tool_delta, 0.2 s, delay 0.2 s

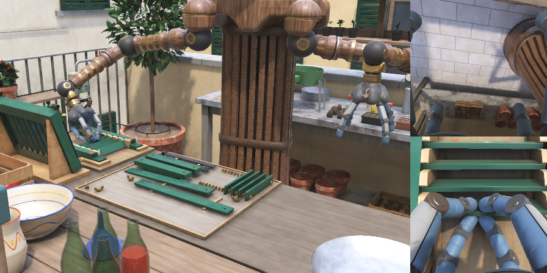R -521 677 2031, 51 77 -40, -86 44 -26, 13, tips 0 -17 178, 15 -1 178, -3 16 179, -18 2 177. L 591 484 1584, 0 100 0, -95 0 -31, 195, tips 0 110 179, 110 0 179, 0 -110 179, -110 0 179. Base. Camera 728, 0 31 95, 100 -1 0

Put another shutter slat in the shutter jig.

R500499492500500500508t500496500i504501500m501505500r495499500 L500500500500500500500 B500500500
